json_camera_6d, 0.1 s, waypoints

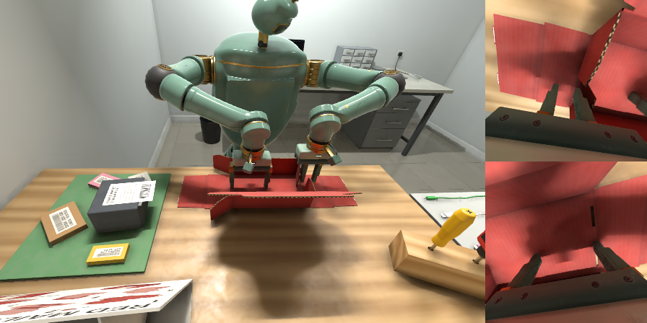R 21 76 717, -5 80 59, -100 -1 -8, 100. L 218 55 731, -4 81 59, -100 0 -7, 30. Base. Camera 498, 5 -81 -59
{"right": {"position": [0.021, 0.076, 0.717], "rotation": [0.063, 0.593, -0.802, -0.997, -0.006, -0.083], "gripper": 0.100}, "left": {"position": [0.218, 0.055, 0.731], "rotation": [0.060, 0.592, -0.803, -0.997, 0.003, -0.072], "gripper": 0.030}, "base": [0.000, 0.000, 0.000]}

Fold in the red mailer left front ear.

{"right": {"position": [0.020, 0.085, 0.724], "rotation": [0.071, 0.596, -0.800, -0.996, 0.005, -0.085], "gripper": 0.100}, "left": {"position": [0.188, 0.046, 0.733], "rotation": [0.060, 0.592, -0.804, -0.997, 0.000, -0.074], "gripper": 0.030}, "base": [0.000, 0.000, 0.000]}
